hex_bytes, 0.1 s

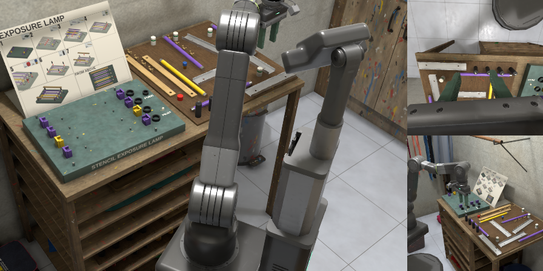R 244 841 1445, 0 100 0, -70 0 -72, 51. Base. Camera 1135, 3 65 76, 100 -5 0

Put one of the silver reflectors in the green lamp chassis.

7CA7B187A7FD7E38E0882800800800
